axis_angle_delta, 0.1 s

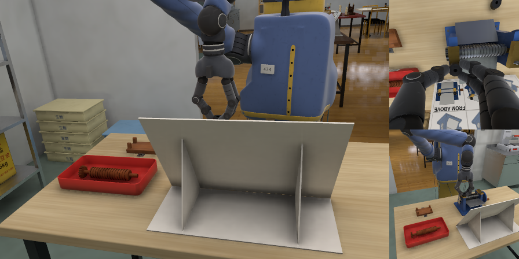R 771 -44 170, 1 1 -100, -6 100 1, 18, tips 0 -21 175, 15 20 177, -15 19 177. Camera 1589 312 492, -82 -43 -38, -44 89 -7

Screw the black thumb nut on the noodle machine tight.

position: -0.2 0.0 -0.1; rotation: -0.01 0.01 -1.00 23.9; gripper: 0.3; thumb: 0.0 2.3 -1.0; index: 0.0 -1.8 -0.7; middle: 0.0 -1.7 -0.7
